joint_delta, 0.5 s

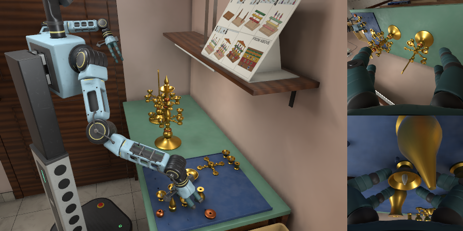R joints -23 26 55 67 50 -66 -148, 191 -649 12, 31 -5 -95, 14 99 -1, 36, tips 19 -26 111, 19 26 111, -19 26 111, -19 -26 111. L joints 116 67 -111 102 132 -72 -95, 460 199 421, -2 -59 -81, 56 66 -50, 112, tips 19 66 131, 19 -66 131, -19 -66 131, -19 66 131. Torso joints 850. Base. Camera -369 -1130 782, 63 63 -45, 71 -71 -1

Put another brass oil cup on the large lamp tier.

R500505498492506499483487t500508498i500494498m500493498r500508498 B500500500
